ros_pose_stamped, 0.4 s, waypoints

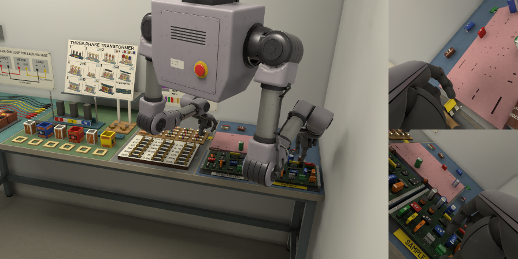R 369 -214 157, 1 0 -100, 82 58 1, 18, tips 15 23 124, 23 70 125, 5 43 74, -11 40 66, -27 38 60. L 452 293 51, 6 -1 -100, -100 5 -6, 25, tips 15 -19 109, 23 -75 111, 5 -44 73, -11 -40 66, -27 -38 59. Base. Camera -911 -658 844, 72 55 -42, 61 -79 3
right_pose: {position: {x: 0.3687, y: -0.2143, z: 0.1565}, orientation: {x: 0.459, y: 0.888, z: 0.003, w: 0.004}}
right_gripper: {position: 0.0183}
right_thumb: {thumb_x: 0.0149, thumb_y: 0.0231, thumb_z: 0.1239}
right_index: {index_x: 0.0225, index_y: 0.0698, index_z: 0.1253}
right_middle: {middle_x: 0.0050, middle_y: 0.0431, middle_z: 0.0742}
right_ring: {ring_x: -0.0113, ring_y: 0.0404, ring_z: 0.0658}
right_little: {little_x: -0.0271, little_y: 0.0378, little_z: 0.0597}
left_pose: {position: {x: 0.4524, y: 0.2927, z: 0.0512}, orientation: {x: -0.691, y: 0.723, z: -0.026, w: 0.019}}
left_gripper: {position: 0.0254}
left_thumb: {thumb_x: 0.0155, thumb_y: -0.0188, thumb_z: 0.1094}
left_index: {index_x: 0.0234, index_y: -0.0748, index_z: 0.1114}
left_middle: {middle_x: 0.0050, middle_y: -0.0436, middle_z: 0.0730}
left_ring: {ring_x: -0.0113, ring_y: -0.0397, ring_z: 0.0655}
left_little: {little_x: -0.0271, little_y: -0.0379, little_z: 0.0591}
base: {forward: 0.0000, left: 0.0000, turn_left: 0.000}

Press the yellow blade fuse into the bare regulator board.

right_gripper: {position: 0.0184}
right_thumb: {thumb_x: 0.0156, thumb_y: 0.0234, thumb_z: 0.1239}
right_index: {index_x: 0.0222, index_y: 0.0699, index_z: 0.1252}
right_middle: {middle_x: 0.0050, middle_y: 0.0431, middle_z: 0.0737}
right_ring: {ring_x: -0.0115, ring_y: 0.0405, ring_z: 0.0655}
right_little: {little_x: -0.0274, little_y: 0.0380, little_z: 0.0594}
left_pose: {position: {x: 0.4873, y: 0.3298, z: 0.0306}, orientation: {x: -0.788, y: 0.615, z: -0.029, w: 0.028}}
left_gripper: {position: 0.0298}
left_thumb: {thumb_x: 0.0153, thumb_y: -0.0155, thumb_z: 0.1084}
left_index: {index_x: 0.0233, index_y: -0.0775, index_z: 0.1097}
left_middle: {middle_x: 0.0050, middle_y: -0.0437, middle_z: 0.0747}
left_ring: {ring_x: -0.0113, ring_y: -0.0400, ring_z: 0.0662}
left_little: {little_x: -0.0271, little_y: -0.0379, little_z: 0.0597}
base: {forward: 0.0001, left: 0.0001, turn_left: 0.000}
